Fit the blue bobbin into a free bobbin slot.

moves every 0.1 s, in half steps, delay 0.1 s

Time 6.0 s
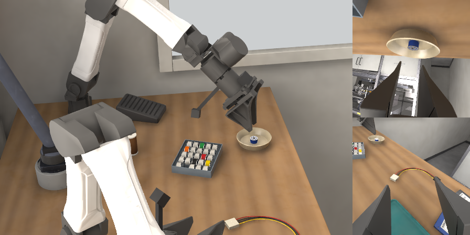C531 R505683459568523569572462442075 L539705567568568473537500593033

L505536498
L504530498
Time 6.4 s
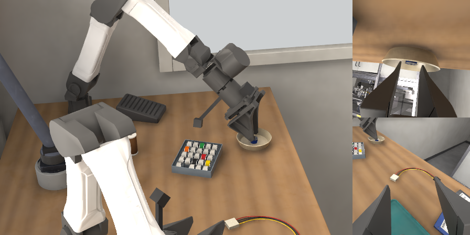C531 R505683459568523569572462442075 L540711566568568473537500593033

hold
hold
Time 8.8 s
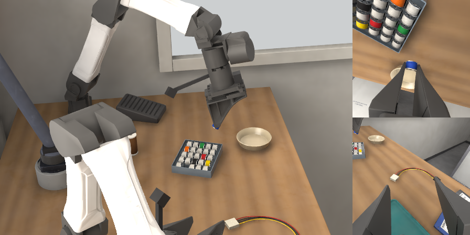C531 R505683459568523569572462442075 L513701568519597484495517598020

L439500501497480538500
L439502501496478539500
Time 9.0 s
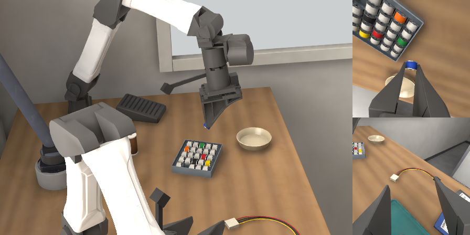C531 R505683459568523569572462442075 L507701568508598484487517598020

L439502501495478537500
L439502501495478537500
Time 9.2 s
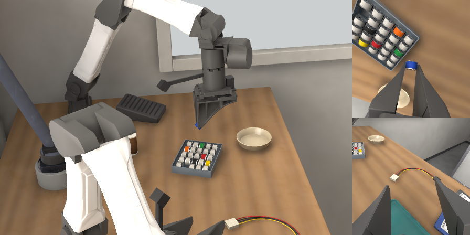C531 R505683459568523569572462442075 L502701568497599483478516596020

L438502499496480539500
L437502497496478539500
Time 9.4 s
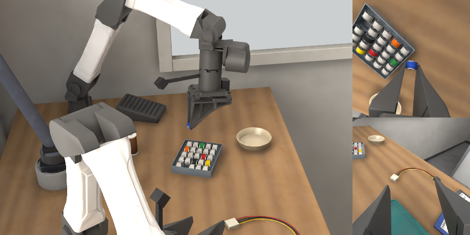C531 R505683459568523569572462442075 L496702568487597481470514594020

L437500495497478538500
L439502496497478538500
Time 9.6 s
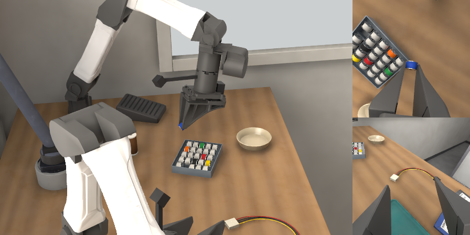C531 R505683459568523569572462442075 L490702568476595479462511592020

L444506497496478539500
L455514498495478537500
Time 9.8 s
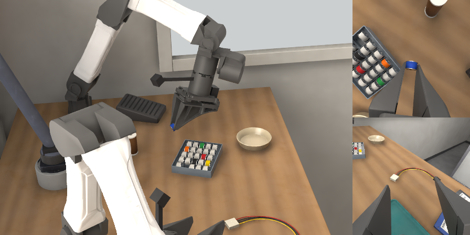C531 R505683459568523569572462442075 L485702568466591476455507589020

L466518498496480535500
L479514498498486525500
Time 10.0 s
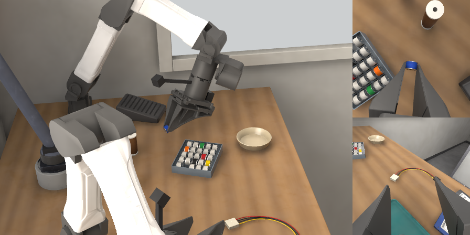C531 R505683459568523569572462442075 L482704568458587473449503586020

hold
hold
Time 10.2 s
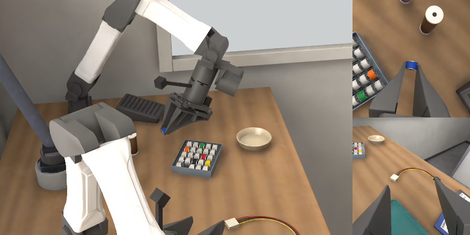C531 R505683459568523569572462442075 L481705568455585472447500585020

hold
L497522499496498506500
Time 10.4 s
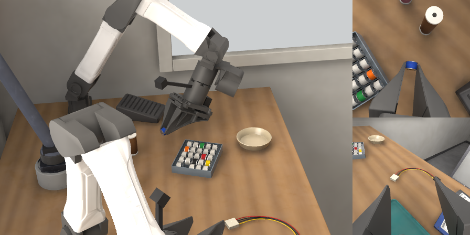C531 R505683459568523569572462442075 L481705568455585472447500585020

L499544498494498511500
L502548499
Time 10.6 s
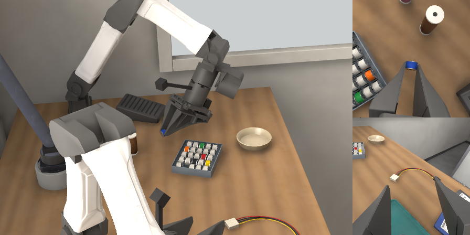C531 R505683459568523569572462442075 L481709568452583470446500584020

L503536501
L501520502
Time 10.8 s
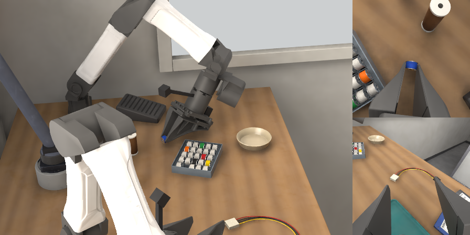C531 R505683459568523569572462442075 L481712568451582470446499584020

L500510500498500501511
hold
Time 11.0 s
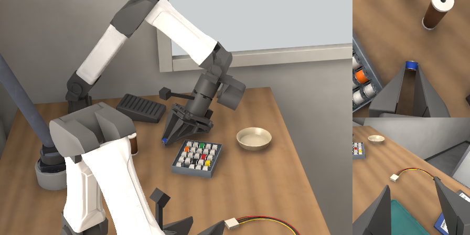C531 R505683459568523569572462442075 L481713568451582470446499584020

hold
hold
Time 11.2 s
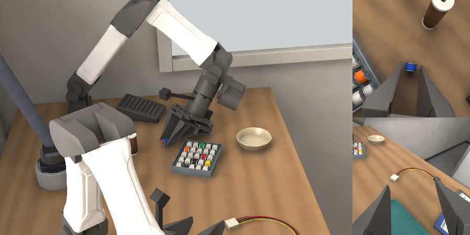C531 R505683459568523569572462442075 L481713568451582470446499584031

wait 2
L499476498495512494500
L500454500493526484500
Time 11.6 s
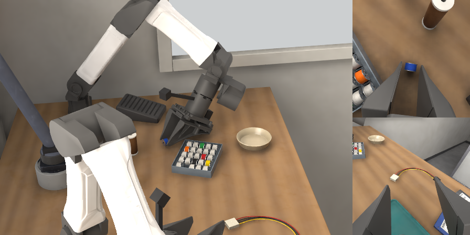C531 R505683459568523569572462442075 L481713568451582470447499585031

L499452503495534478500
L497468503496536476500
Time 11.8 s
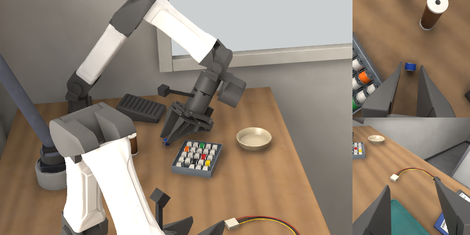C531 R505683459568523569572462442075 L481708568453584472455505589031

L497482503497536477500
L499488503495534478500
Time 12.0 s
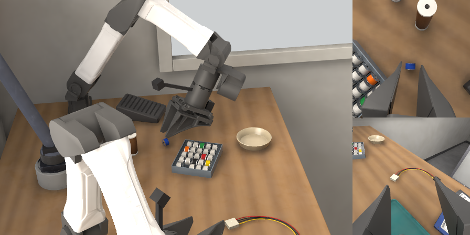C531 R505683459568523569572462442075 L480706568456587476466509594031

L501490502494534476500
L503490501494536476500
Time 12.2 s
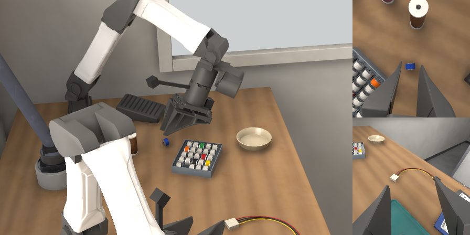C531 R505683459568523569572462442075 L480705568460589479477512596031

L503492501496536476500
L503492501496536476500
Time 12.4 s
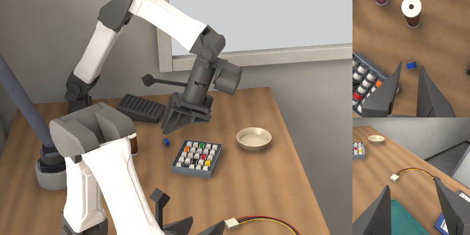C531 R505683459568523569572462442075 L480704568464591482489515598031

L502492499496536476500
L502492499496536476500
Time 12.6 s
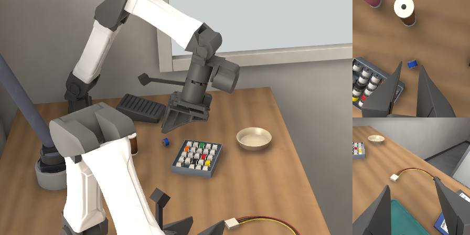C531 R505683459568523569572462442075 L480703568469594484501517598031

L502494499496536476500
L501496502494536476500
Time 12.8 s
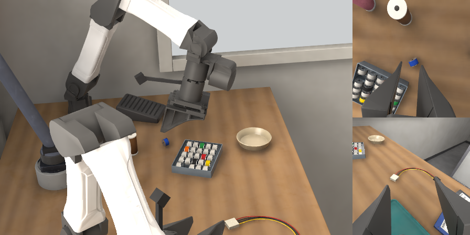C531 R505683459568523569572462442075 L481703568475596486514518597031

L502498504494536476500
L502500504496536476500
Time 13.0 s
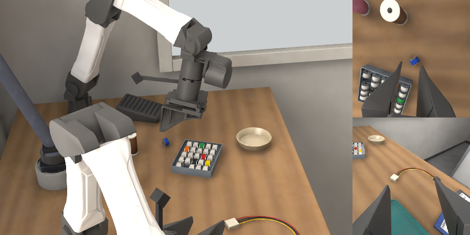C531 R505683459568523569572462442075 L480702568480597486526519595031

L503504501496534476500
L503504501497534477500
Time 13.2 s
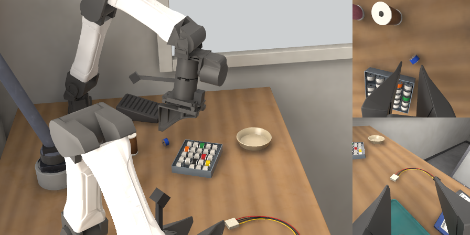C531 R505683459568523569572462442075 L481702569486598487538518591031

L503504501497536477500
L503504501496536476500
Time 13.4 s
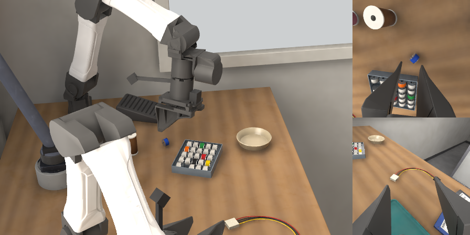C531 R505683459568523569572462442075 L481703568492599486549516586031

L502504499494536476500
L502502499494534476500
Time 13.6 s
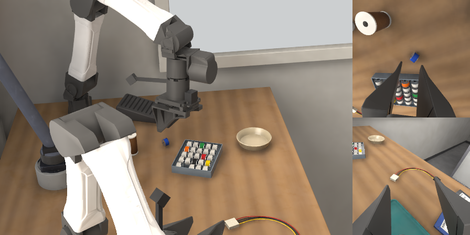C531 R505683459568523569572462442075 L481703568497599485559513579031

L502502499496536476500
L502502499496536476500
